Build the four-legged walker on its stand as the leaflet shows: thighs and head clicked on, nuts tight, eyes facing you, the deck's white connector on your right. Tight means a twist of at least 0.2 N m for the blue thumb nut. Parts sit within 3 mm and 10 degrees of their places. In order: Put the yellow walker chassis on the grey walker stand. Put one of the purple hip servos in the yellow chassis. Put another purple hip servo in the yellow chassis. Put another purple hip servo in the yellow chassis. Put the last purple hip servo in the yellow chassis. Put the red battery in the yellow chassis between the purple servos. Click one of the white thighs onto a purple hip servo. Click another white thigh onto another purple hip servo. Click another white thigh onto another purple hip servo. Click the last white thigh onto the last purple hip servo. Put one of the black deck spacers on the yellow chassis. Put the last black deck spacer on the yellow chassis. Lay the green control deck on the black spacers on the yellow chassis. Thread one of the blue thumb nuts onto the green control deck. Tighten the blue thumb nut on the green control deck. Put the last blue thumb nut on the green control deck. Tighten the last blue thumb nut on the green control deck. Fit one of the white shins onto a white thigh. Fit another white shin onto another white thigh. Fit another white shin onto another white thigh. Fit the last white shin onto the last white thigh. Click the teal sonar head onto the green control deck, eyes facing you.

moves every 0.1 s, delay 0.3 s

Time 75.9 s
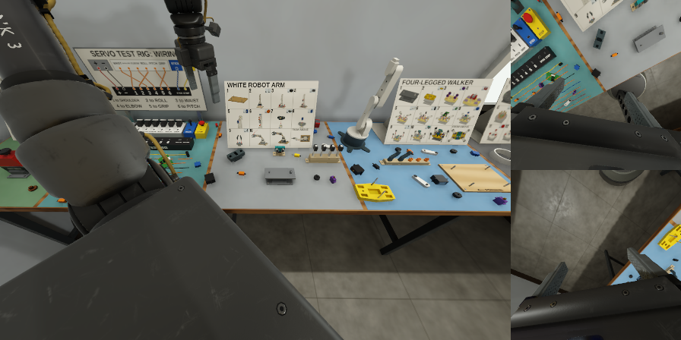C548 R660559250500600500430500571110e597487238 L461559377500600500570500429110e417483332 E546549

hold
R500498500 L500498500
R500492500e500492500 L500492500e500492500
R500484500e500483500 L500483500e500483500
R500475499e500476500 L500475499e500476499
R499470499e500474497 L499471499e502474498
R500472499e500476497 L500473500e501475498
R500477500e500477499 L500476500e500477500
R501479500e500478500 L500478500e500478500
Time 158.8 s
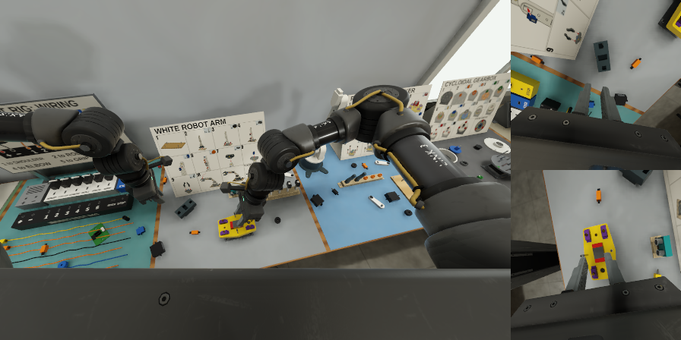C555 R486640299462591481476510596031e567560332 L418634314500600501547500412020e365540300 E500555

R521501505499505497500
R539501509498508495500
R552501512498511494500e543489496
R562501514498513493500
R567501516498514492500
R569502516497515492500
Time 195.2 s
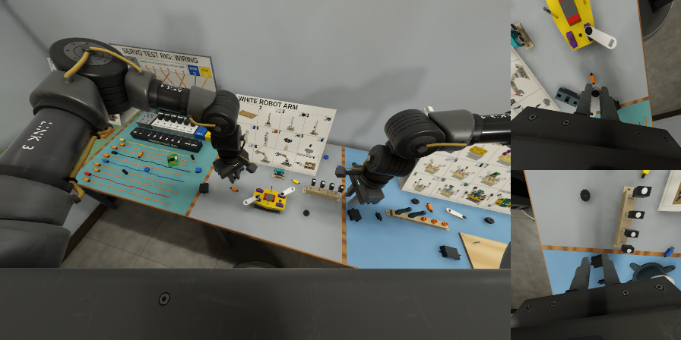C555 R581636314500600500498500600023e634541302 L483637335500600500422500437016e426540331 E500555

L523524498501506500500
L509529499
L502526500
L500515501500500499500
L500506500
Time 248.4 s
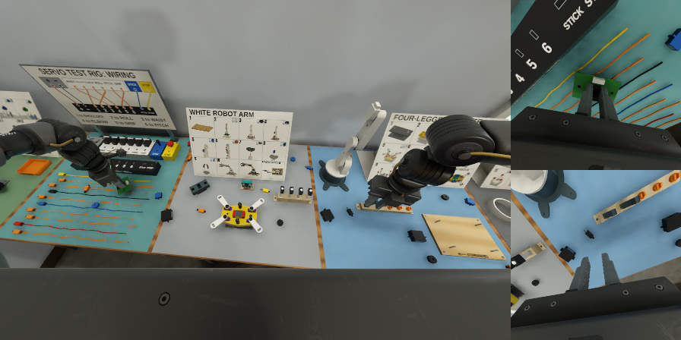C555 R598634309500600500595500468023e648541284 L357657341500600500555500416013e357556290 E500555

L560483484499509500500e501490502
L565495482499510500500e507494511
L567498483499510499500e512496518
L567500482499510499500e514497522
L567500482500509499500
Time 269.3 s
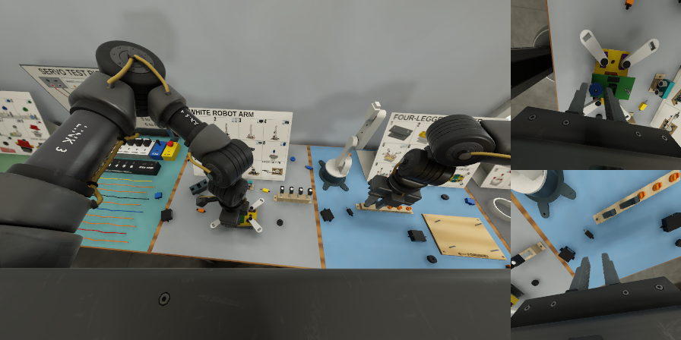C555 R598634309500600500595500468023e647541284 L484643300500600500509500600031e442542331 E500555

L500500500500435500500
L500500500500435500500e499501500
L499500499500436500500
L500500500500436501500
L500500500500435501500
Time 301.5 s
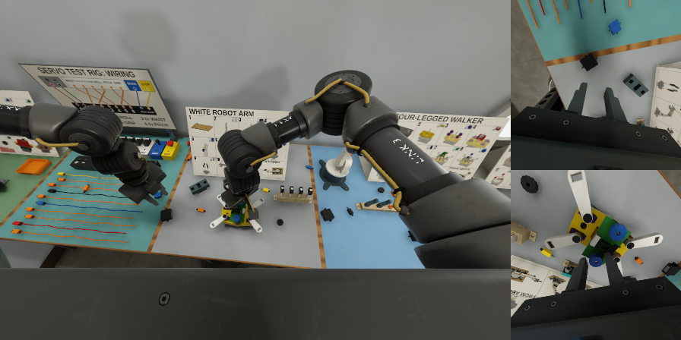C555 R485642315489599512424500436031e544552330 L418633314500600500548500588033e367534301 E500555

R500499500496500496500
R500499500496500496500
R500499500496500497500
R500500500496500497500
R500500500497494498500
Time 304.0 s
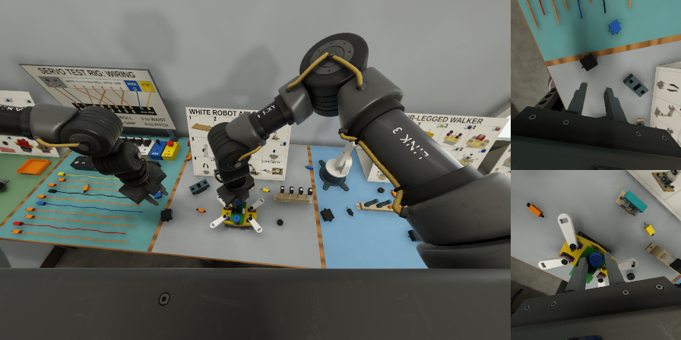C555 R485642315500600500568500574031e534537326 L418634314500600500548500588033e367534301 E500555

R501500500500435500500e500501500
R500500500500435500500e502501501
R500500500500436500500e500500500
R500500500500435500500e502501501
R500499500500435500500
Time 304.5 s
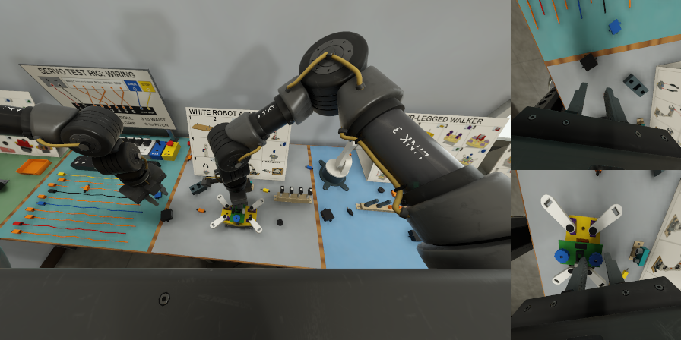C555 R485642315500600500464500593031e534537326 L418634314500600500548500588033e367534301 E500555

R500500500500441500500
R500500500500453500500
R500500499500470500469
R500500500500486500500
hold
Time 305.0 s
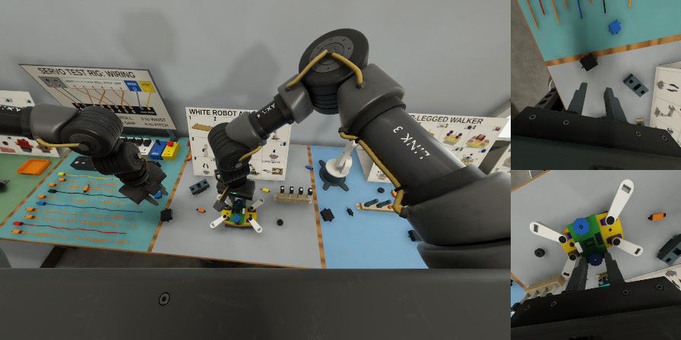C555 R485642315500600500400500505031e532535325 L418634314500600500548500588033e367534301 E500555

hold
R500500500500506500500
R500500500500517500500
R500500500500533500500
R500500500500548500500
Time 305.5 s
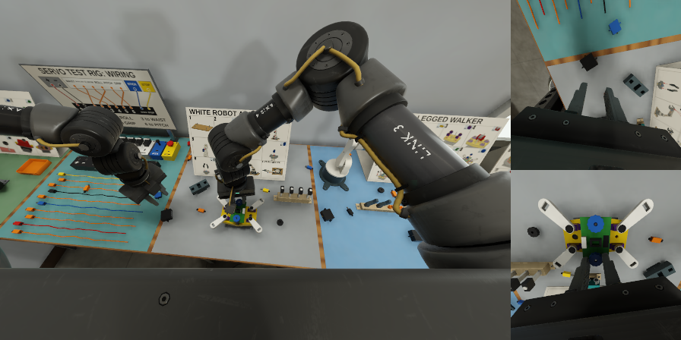C555 R485642315500600500401500486024e532534325 L418634314500600500548500588033e367534301 E500555

R501500500500557500500
R501500500500560500500
R500500500500561500500
R500500500500561500500
R500500500500561501500
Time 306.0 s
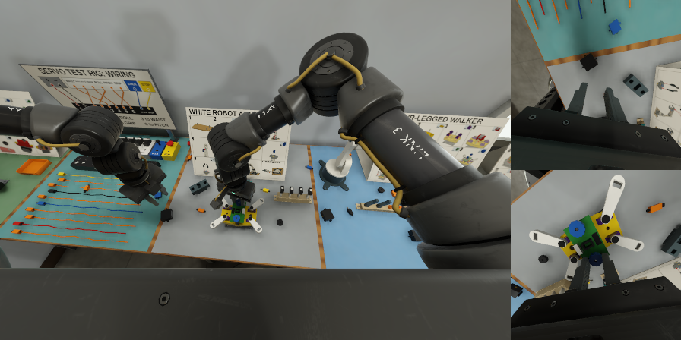C555 R485642315500600500410500544024e534538326 L418634314500600500548500588033e367534301 E500555

R500500500500561501500
R500500500500561500500
R500500500500561500500e503510502
R500500500500560500500
R500500500500561500500e500501501
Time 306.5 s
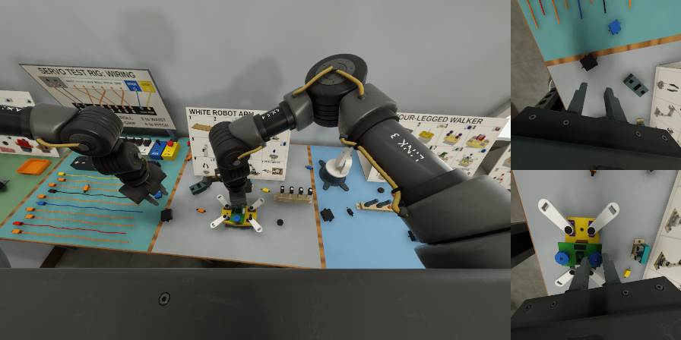C555 R485642315500600500492500600024e538546328 L418634314501600500548500588033e367534301 E500555

R500500500500561500500
R500500500500561500500e499497500
R500500500500561500500e499498500
R500500500500561500500
R500500500500561500500e500499500
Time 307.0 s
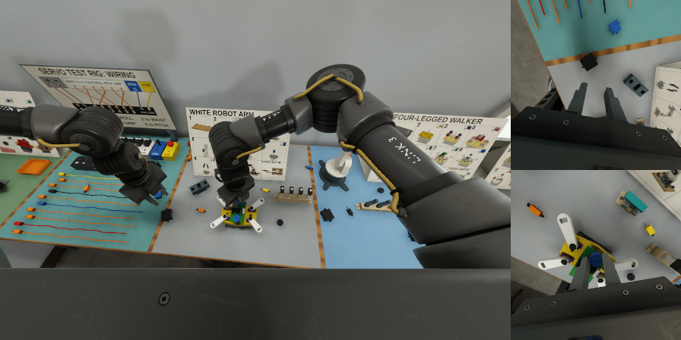C555 R485643315500600500581500558024e539550329 L418634314500600500548500588033e367534301 E500555

R500500500500561500500
R500500500500561500500e500498500 Le500501500
R501500500500560500500e500498501
R500500500500561500500e501499500 Le499500500
R501500500500561500500e500497501
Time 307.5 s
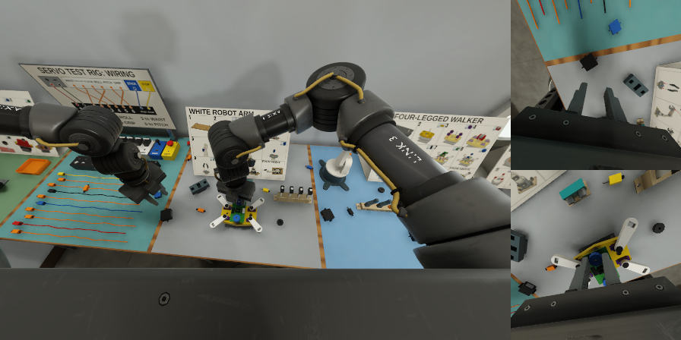C555 R485642315500600500591500459024e539549328 L418633314500600500548500588033e367534301 E500555

R501500500500561501500
R500500500500561500500e500500500
R500500500500562500500e499499500
R500500500500561500500
R500500500500554500500
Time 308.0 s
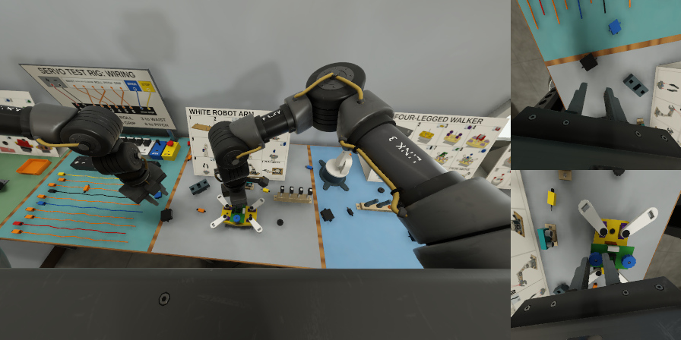C555 R485643315500600500513500401024e539549328 L418634314501600500548500588033e367534301 E500555

R500500500500543500500e502509501
R500500500500529500500 Le502499501
R501500500500514500500
hold
hold
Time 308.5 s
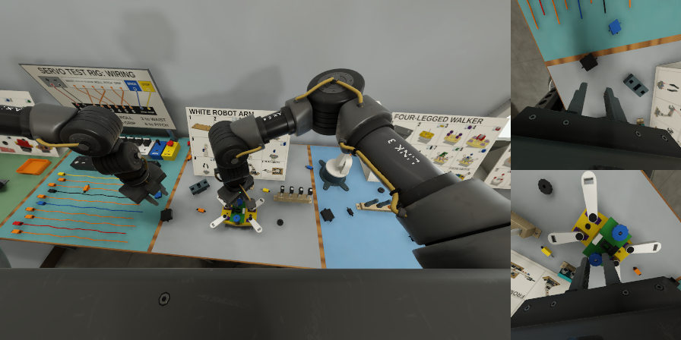C555 R485642315500600500427500432024e539551329 L418633314501600500548500588033e367534301 E500555

hold
R500500500500499500510
R500500500500500500507
hold
hold
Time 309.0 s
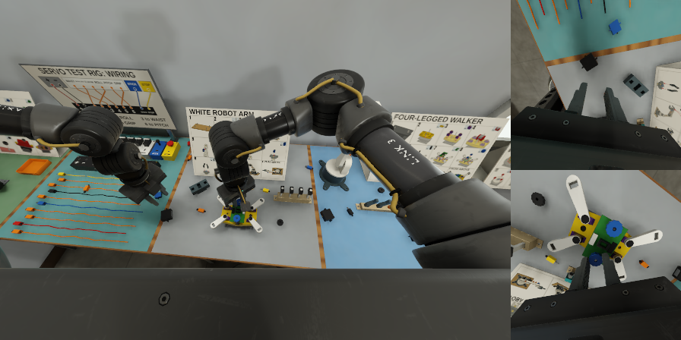C555 R485643315500600500419500441024e540552329 L418634314500600500548500588033e367534301 E500555

R500500499500498500500
R500500499500488500500
R500500500500475500500
R500500500500459500500
R500500500500448500500
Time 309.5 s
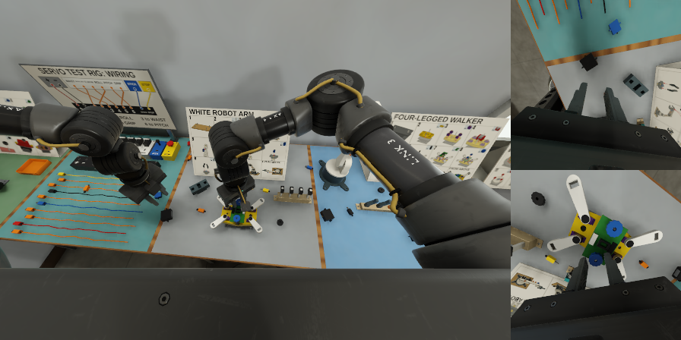C555 R485643315500600500420500440031e539552329 L418634314500600500548500588033e367534301 E500555

R500500500500441500500e497486500
R501499500500439500500
R501499500500439500500
R500499500500439500500e495484498
R500500500500439500500
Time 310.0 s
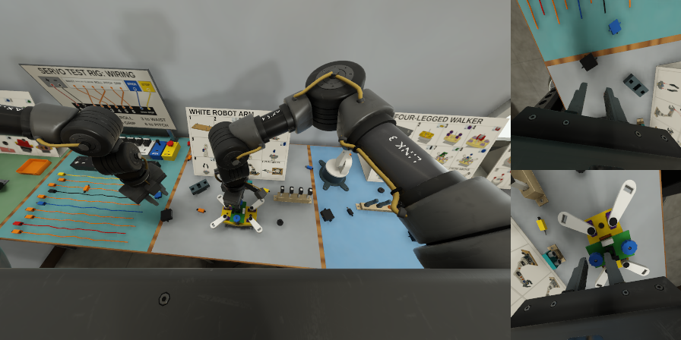C555 R485643315500600500486500401031e538548328 L418634314500600500548500588033e367534301 E500555

R500500500501439500500
R500500499500439500500e493485496
R500500500500440500500
R500500500500440500500e498496499
R500499500500439500500
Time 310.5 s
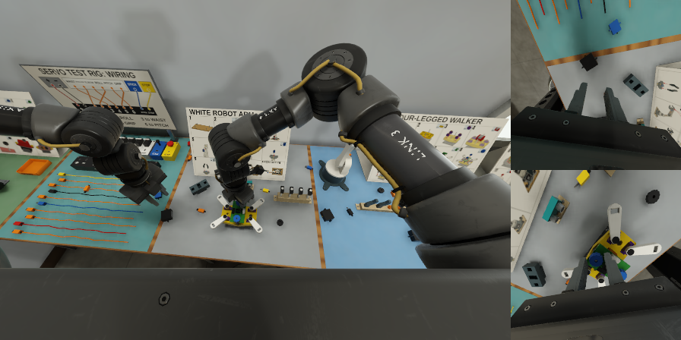C555 R485643315500600501578500438031e535541327 L418634314500600500548500588033e367534301 E500555

R501500500500439500500e502502501
R501500500500439500500
R500500500500439500500e500502500
R500499500500439500500e500499500
R500500500500439500500e502502501
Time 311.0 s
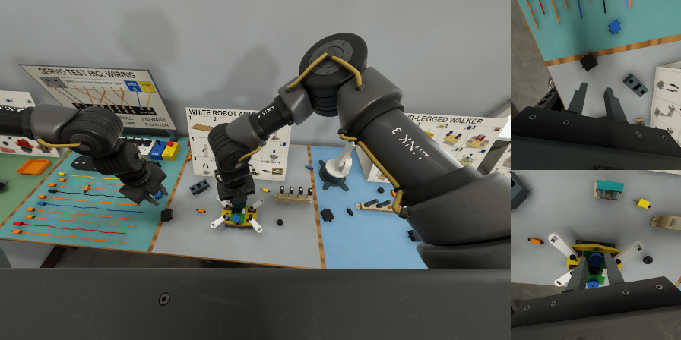C555 R485643315500600500594500535031e534537326 L418634314500600500548500588033e367534301 E500555

R501500500500439500500e500501500
R500500500500439500500
R500500500500439500500e500499500
R500500500500439500500e502501501
R500500500500439500500e504504502
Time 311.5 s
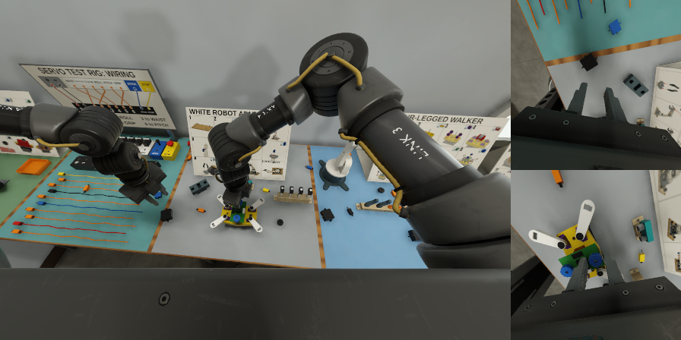C555 R485643315500600500518500598031e534538326 L418634314500600500548500588033e367534301 E500555

R500500500500439500500
R500500499500439500500e500500500
R500499499500439500500
R500500500500441500500
R501500501500451500500
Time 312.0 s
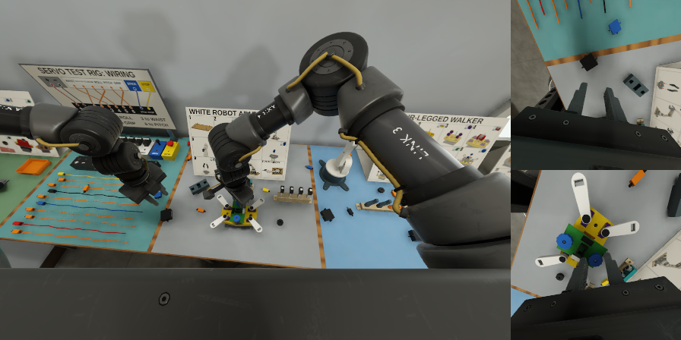C555 R485643315500600500425500566031e534537326 L418633314500600500548500588033e367534301 E500555

R500500500500463500469
R500499500500479500500
hold
hold
R500500499500502500500
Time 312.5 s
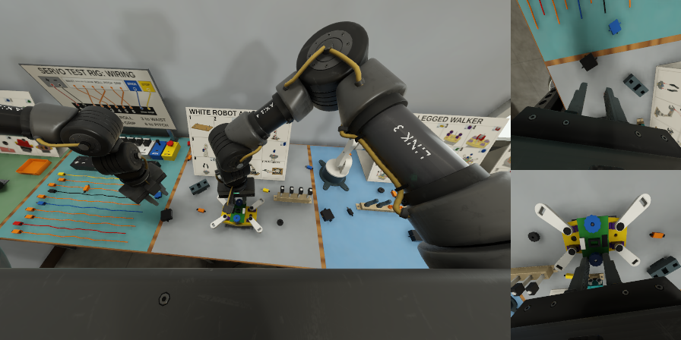C555 R485643315500600500401500489024e532534325 L418633314500600500548500588033e367534301 E500555

R500500499500512500500
R500500499500525500500
R500500500500541500500
R500500500500552500500
R500500500500559500500
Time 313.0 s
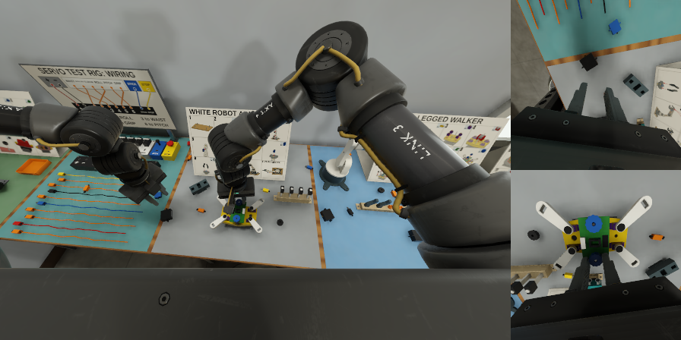C555 R485643315500600500400500495024e532534325 L418633314500600500548500588033e367534301 E500555

R500500500500560500500
R500500500500561501500
R500500500500561501500
R500500500500561500500
R500500500500561500500
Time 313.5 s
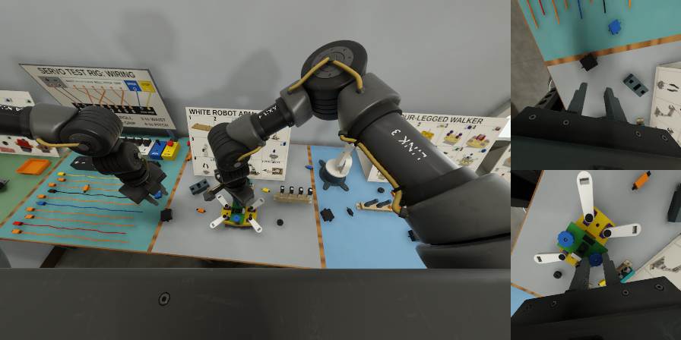C555 R485643315500600500435500576024e535540327 L418633314500600500548500588033e367534301 E500555

R500500500500561500500
R500500500500561500500
R500500500500560500500e501502500
R500500500500561500500
R500500500500561500500e500501501
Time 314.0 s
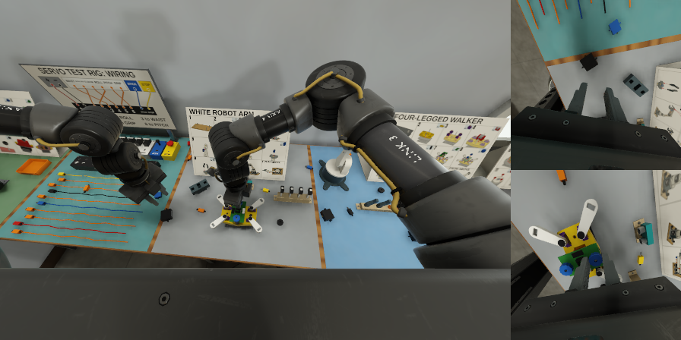C555 R485643315500600500532500595024e538548328 L418633314500600500548500588033e367534301 E500555

R500500500500562500500e500498500
R500500500500561500500
R500500500501561500500e499497500 Le500501500
R500500500500561500500e500500501
R500500501500561500500e500500500
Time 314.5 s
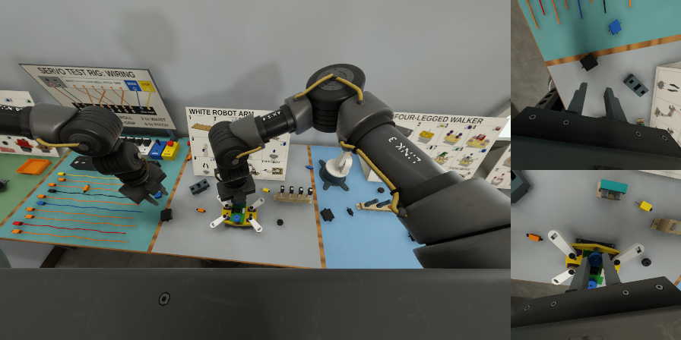C555 R485643315500600500598500520024e539549328 L418633314500600500548500588033e367534301 E500555

R500500501500561500500e500500501
R501500500500561500500
R501500500500561500500e500499501
R501500500500561500500e500499501
R500500500500561500500e499499500
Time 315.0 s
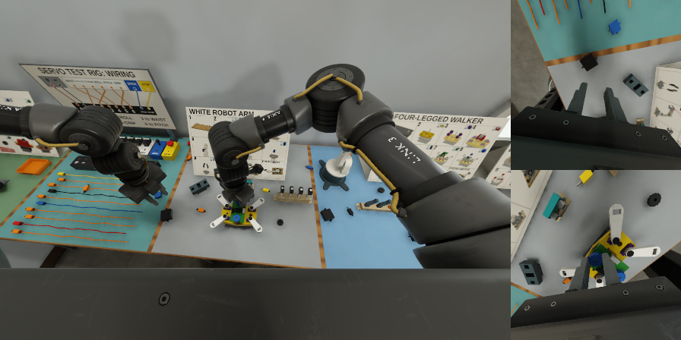C555 R485643315500600500568500427024e538549328 L418633314501600500548500588033e367534301 E500555

R501500500500561500500e499498500 Le500499500
R501500500500562500500
R501500500500559500500e501505501
R500500500500549500500
R500500500500536500500
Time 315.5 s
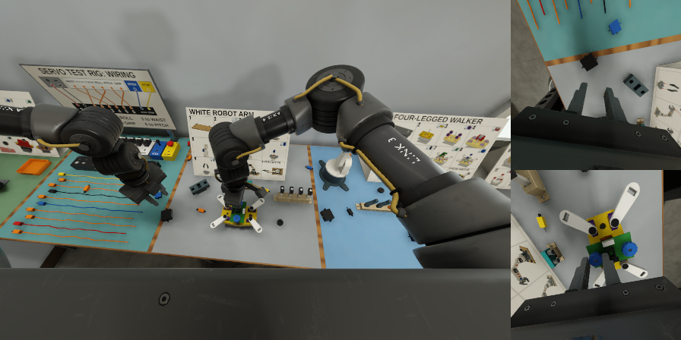C555 R485643315500600500471500404024e539550328 L418634314500600500548500588033e367534301 E500555

R500500500500520500500
R500500500500508500500
hold
hold
R500500500500500500510
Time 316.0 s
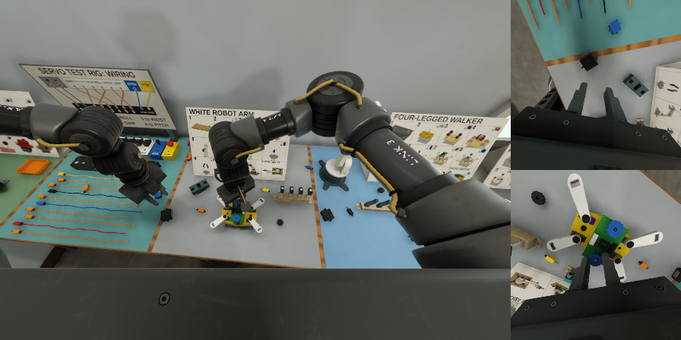C555 R485643315500600500420500441024e539552329 L418634314500600500548500588033e367534301 E500555

R500500500500500500507
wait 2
R500500500500498500500
R500500500500489500500
R501500500500476500500
R501500499500460500500
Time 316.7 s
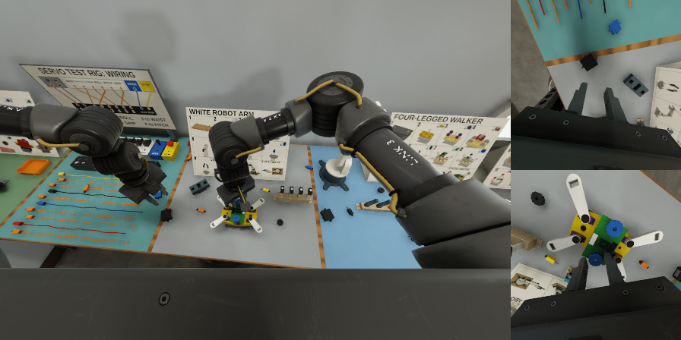C555 R485643315500600500419500441031e539552329 L418634314500600500548500588033e367534301 E500555

R500500499500447500500
R500500500500441500500e496485500
R500499500500439500500
R500499500500439500500
R500500500500439500500e495486498
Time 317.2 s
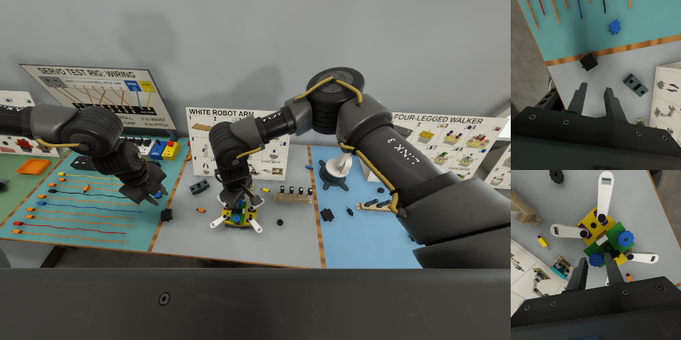C555 R485643315500600500456500410031e539550328 L418634314500600500548500588033e367534301 E500555

R500500500500439500500
R500499500500439500500
R500499499500439500500e493483496
R501500500500439500500
R500500500500439500500e496495498
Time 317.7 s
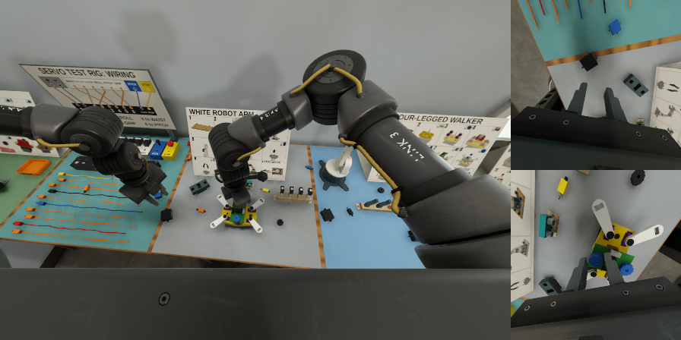C555 R485643315500600500555500416031e536543327 L418634314500600500548500588033e367534301 E500555

R500500500500439500500
R501500500500440500500e502501501
R501500500500439500500
R500500500500439500500e502502501
R500500500500439500500e502499501
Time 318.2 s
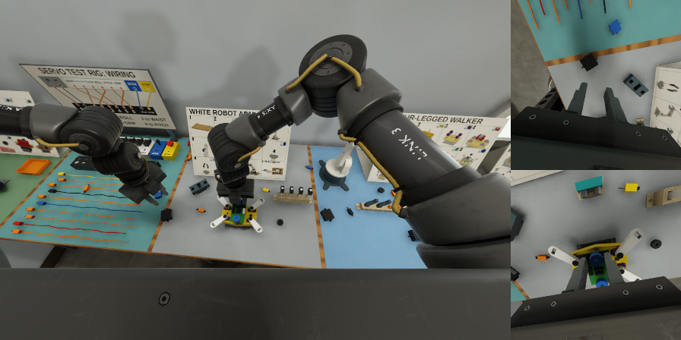C555 R485643315500600500600500504031e534538326 L418634314501600500548500588033e367534301 E500555

R500500500500439500500e500499500
R500500500500439500500e500499500
R500500500500439500500e502500501
R500500500500439500500e502502501
R501500500500438500500
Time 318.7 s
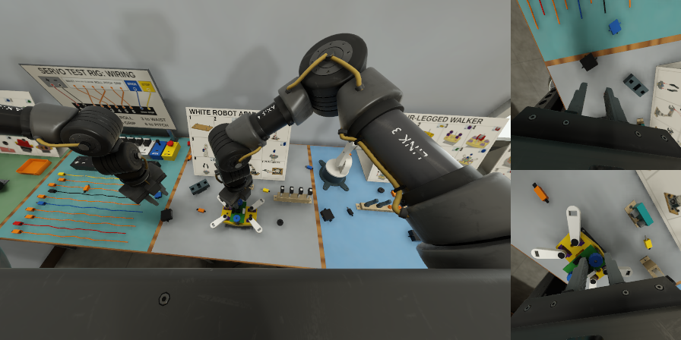C555 R485643315500600500547500588031e534538326 L418634314500600500548500588033e367534301 E500555

R500500499500439500500e502500501
R500499500500439500500
R500499500500440500500e504504502
R501500501500440500500
R500500499500441500500
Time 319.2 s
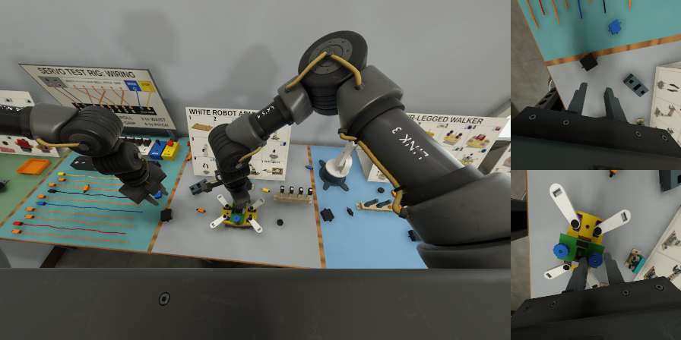C555 R485643315500600500448500585031e533537326 L418634314500600500548500588033e367534301 E500555

R500500500500450500500
R500500499500463500469
R500500500500479500500
hold
hold
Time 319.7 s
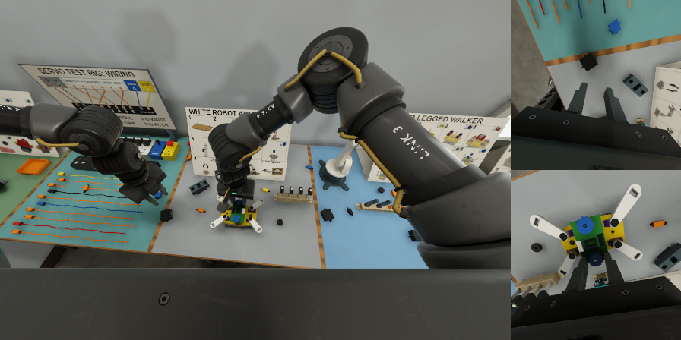C555 R485643315500600500400500504031e533535325 L418633314500600500548500588033e367534301 E500555

R500500500500502500500
R500500500500512500500
R500500500500524500500
R500500500500541500500
R500500500500553500500
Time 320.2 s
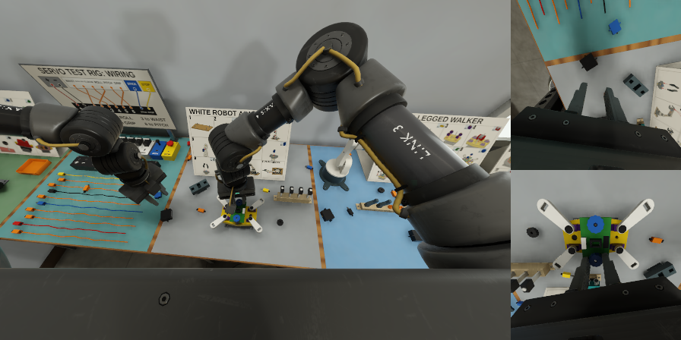C555 R485643315500600500401500486023e532534325 L418633314500600500548500588033e367534301 E500555

R501500500500559500500
R501500500500560500500
R500500500500561500500
R500500500500561500500
R500500500500561500500
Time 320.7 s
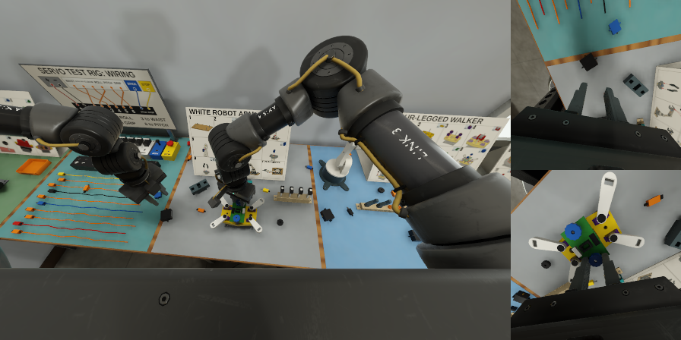C555 R485643315500600500415500553023e535539327 L418633314500600500548500588033e367534301 E500555

R500500500500561500500
R500500500500561500500
R500500500500560500500
R500500500500561501500e502502501
R500500500500561501500
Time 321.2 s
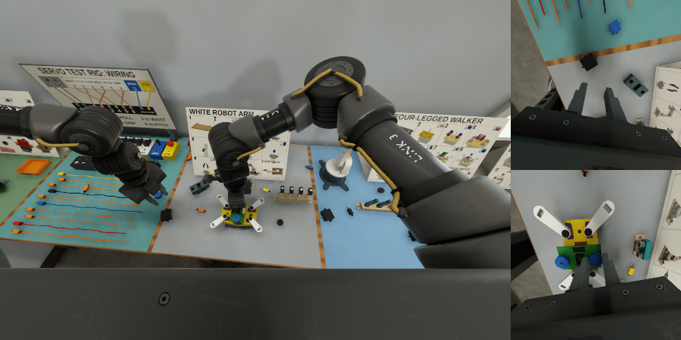C555 R485643315500600500502500600023e538547328 L418633314500600500548500588033e367534301 E500555

R500500500500561500500e499497500
R500500500500561500500e499499500
R500500500500561500500
R500500500500561500500e499498500
R500500500500561500500
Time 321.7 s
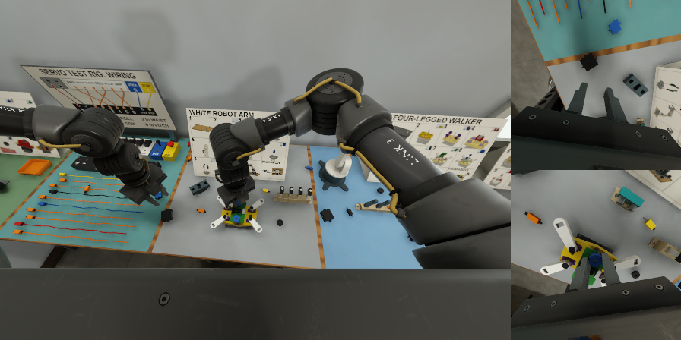C555 R485644315500600500587500549023e539551329 L418634314500600500548500588033e367534302 E500555

R500500500500560501500e501501501
R500500500500561501500e501498501
R500500500500561501500
R500500500500561500500e499497500
R500500500500561500500e499499500
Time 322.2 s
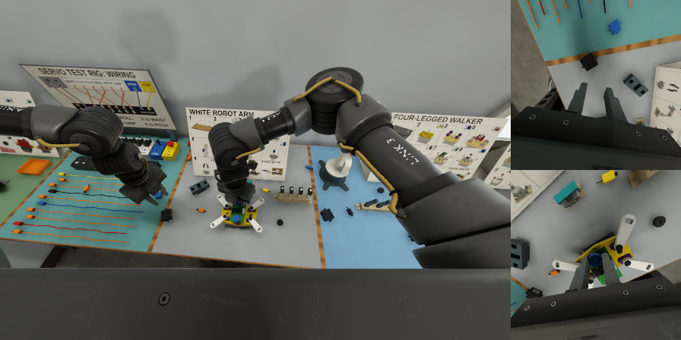C555 R485643315500600500587500450023e539551329 L418634314500600500548500588033e367534301 E500555

R499500500500561501500e500501501
R499500500500562501500e500500500 Le501499501
R499500500500561501500
R499500501500559500500
R499500501500550500500e501509501
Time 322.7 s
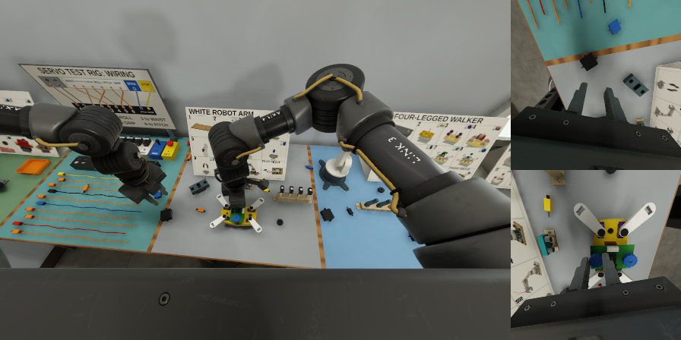C555 R485643315500600500502500400024e538550328 L418633314500600500548500588033e367534301 E500555

R499500501501538500500e500501499
R499500501501522500500
hold
hold
hold
